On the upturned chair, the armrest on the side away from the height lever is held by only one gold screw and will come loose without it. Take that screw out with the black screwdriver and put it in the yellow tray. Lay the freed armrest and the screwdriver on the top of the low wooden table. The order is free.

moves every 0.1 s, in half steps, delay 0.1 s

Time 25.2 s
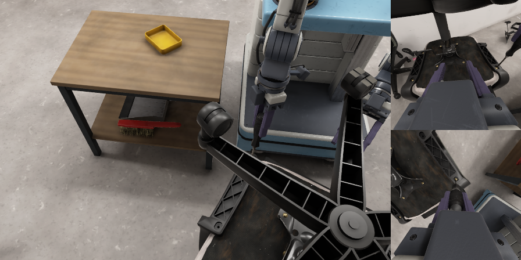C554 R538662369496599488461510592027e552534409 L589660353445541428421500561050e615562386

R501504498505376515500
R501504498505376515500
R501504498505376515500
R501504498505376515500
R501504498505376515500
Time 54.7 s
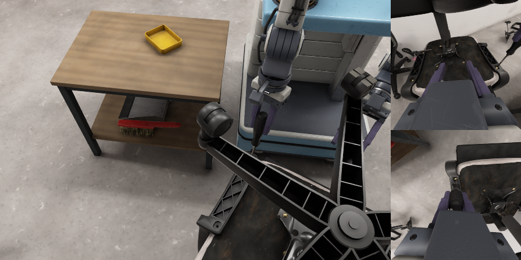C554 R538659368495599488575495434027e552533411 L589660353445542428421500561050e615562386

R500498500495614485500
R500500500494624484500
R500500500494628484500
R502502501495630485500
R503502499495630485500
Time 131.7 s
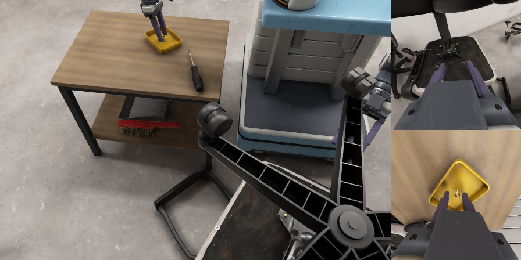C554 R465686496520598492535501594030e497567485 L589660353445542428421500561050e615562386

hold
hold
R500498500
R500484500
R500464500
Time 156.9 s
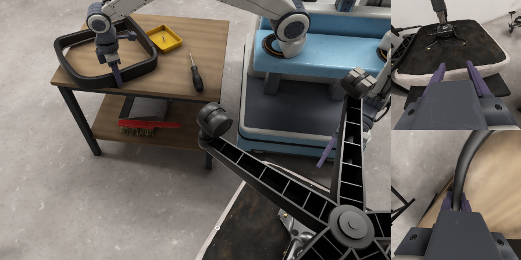C554 R430691442500600500458500591018e497600450 L589691353445542428421500561050e619592393

R509482504
R517484507
R522492507
R517500507
R509506504
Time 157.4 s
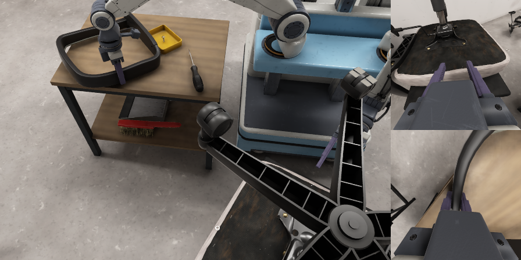C554 R433689443500600500458500591018e499596451 L589691353445542428421500561050e619592393

R503510502
hold
hold
hold
R499502502500500500538
hold
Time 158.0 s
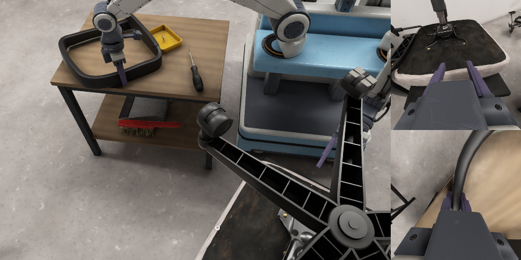C554 R434691443500600500458500591018e499596451 L589691353445542428421500561050e619592393

hold
hold
R501496498
R501486498
R500468500
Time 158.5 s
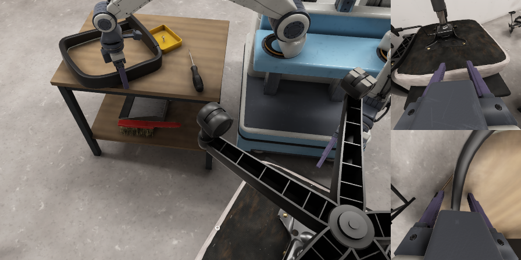C554 R434691443500600500458500591056e499596451 L589691353445542428421500561050e619592393

R500446500
R500428500
R502416501
R504412498
R508414491
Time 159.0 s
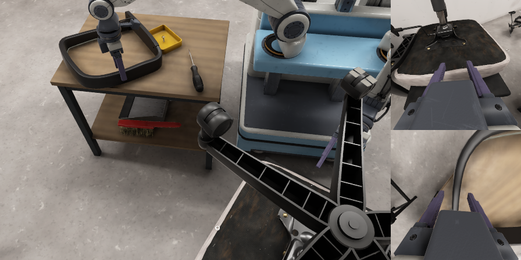C554 R434679443500600500458500591056e503591451 L589691353445542428421500561050e619592393

R522424478500500500524
R537438462
R552452446
R561462433
R566466429
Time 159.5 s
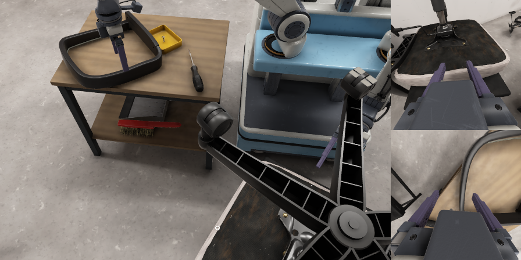C554 R439663437500600500458500591080e510583449 L589691353445542428421500561050e619592393

R565470430
R556474441
R540482457
R527490474
hold
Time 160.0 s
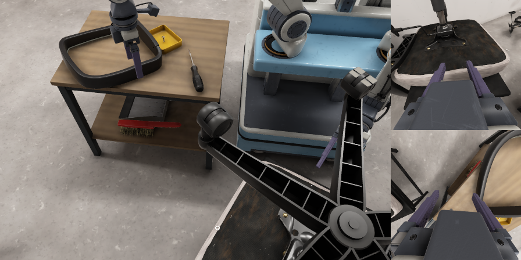C554 R453656423500600500458500591080e521575444 L589691353445542428421500561050e619592393

hold
hold
hold
hold
R500498500
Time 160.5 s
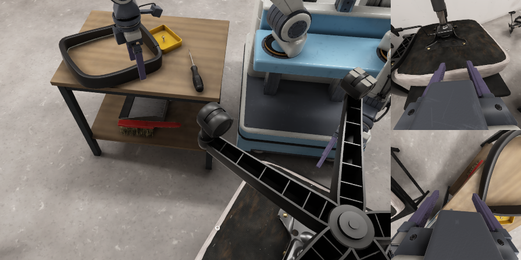C554 R454656422500600500458500591080e522574444 L589691353445542428421500561050e619592393

hold
hold
hold
hold
hold
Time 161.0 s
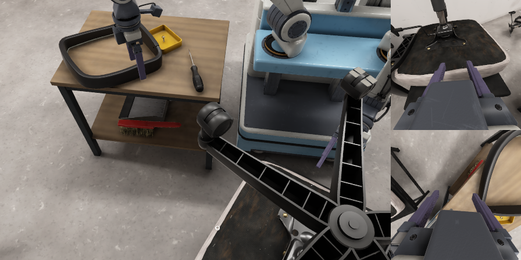C554 R454656422500600500458500591080e522574444 L589691353445542428421500561050e619592393

done
